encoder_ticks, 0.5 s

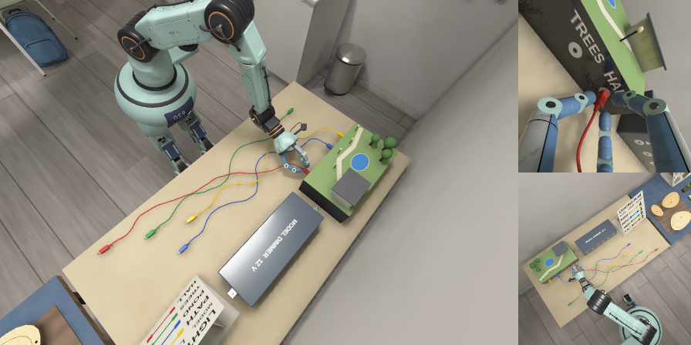R joints -19 49 112 24 -55 53, 620 138 64, 91 -3 -42, 18 -88 45, 26, tips 0 -22 146, 17 10 146, -18 11 146. Torso joints 280. Base. Camera 760 -340 880, -26 37 -89, 74 67 6
1836,2610,3318,2321,1419,2647,26,0,-22,146,17,10,146,-18,11,146,280,0,0,2048

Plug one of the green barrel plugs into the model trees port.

1868,2559,3457,2059,1361,2693,26,0,-21,146,18,10,146,-18,11,147,280,0,0,2048
